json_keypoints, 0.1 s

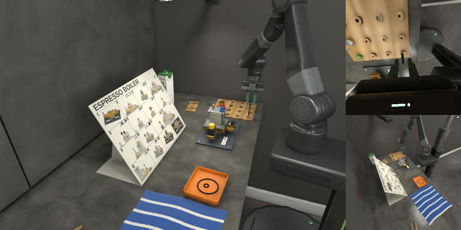R 350 -242 98, -2 16 -99, -99 -14 0, 24. Base. Camera 83 992 664, 47 -75 -46, -86 -51 -4
{"arm": {"points": [352.4, -261.4, 216.2, 371.2, -239.1, 97.8, 328.1, -245.1, 97.8]}, "base": [0.0, 0.0, 0.000]}

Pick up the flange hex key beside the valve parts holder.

{"arm": {"points": [352.7, -261.0, 215.7, 362.1, -240.1, 97.3, 338.2, -243.5, 97.3]}}
